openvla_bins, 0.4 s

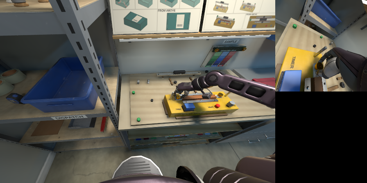R 248 31 553, 1 66 75, -86 -38 34, 9, tips 10 25 105, 16 56 105, 5 37 58, -8 34 52, -18 35 47. Base. Camera 542, 0 -66 -75

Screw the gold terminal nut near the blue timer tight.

128 128 128 128 128 128 44 127 115 131 126 141 131 128 128 128 128 128 128 128 128 128 128 128 128
